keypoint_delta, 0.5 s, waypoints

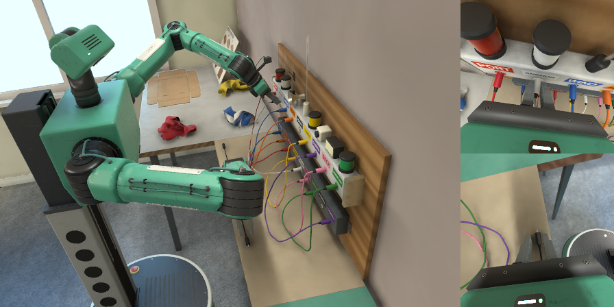R -36 867 814, 9 82 -57, -99 0 -15, 24. L 121 637 1296, 63 77 10, 16 0 -99, 13. Base. Camera 913, -6 56 83, 99 10 0

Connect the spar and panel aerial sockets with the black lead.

R500500500 L501500499502498489499499511 B500500500
